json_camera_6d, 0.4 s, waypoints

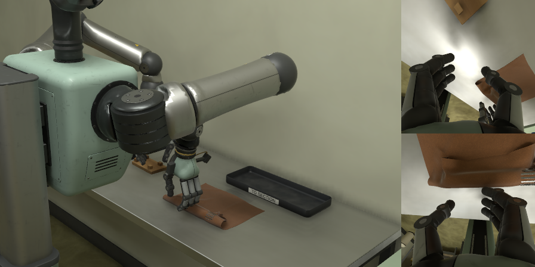R -65 189 1559, -14 89 44, 67 41 -61, 51, tips 0 -35 145, 23 33 146, 0 34 147, -23 34 146. L -151 79 1740, -1 94 34, 100 1 -2, 51, tips 0 35 145, 23 -34 146, 0 -34 146, -23 -33 147. Base. Camera 759, 1 -94 -34
{"right": {"position": [-0.065, 0.189, 1.559], "rotation": [0.727, -0.207, 0.655, 0.672, 0.413, -0.615], "gripper": 0.051, "thumb": [0.000, -0.035, 0.145], "index": [0.023, 0.033, 0.146], "middle": [0.000, 0.034, 0.147], "ring": [-0.023, 0.034, 0.146]}, "left": {"position": [-0.151, 0.079, 1.740], "rotation": [0.024, -0.339, 0.941, 1.000, 0.014, -0.021], "gripper": 0.051, "thumb": [0.000, 0.035, 0.145], "index": [0.023, -0.034, 0.146], "middle": [0.000, -0.034, 0.146], "ring": [-0.023, -0.033, 0.147]}, "base": [0.000, 0.000, 0.000]}

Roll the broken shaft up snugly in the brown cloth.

{"right": {"position": [-0.023, 0.180, 1.600], "rotation": [0.727, -0.209, 0.654, 0.671, 0.415, -0.614], "gripper": 0.052, "thumb": [0.000, -0.036, 0.145], "index": [0.023, 0.034, 0.146], "middle": [0.000, 0.034, 0.147], "ring": [-0.023, 0.034, 0.146]}, "left": {"position": [-0.151, 0.079, 1.740], "rotation": [0.024, -0.338, 0.941, 1.000, 0.014, -0.021], "gripper": 0.051, "thumb": [0.000, 0.035, 0.145], "index": [0.023, -0.034, 0.146], "middle": [0.000, -0.034, 0.146], "ring": [-0.023, -0.034, 0.147]}, "base": [0.000, 0.000, 0.000]}
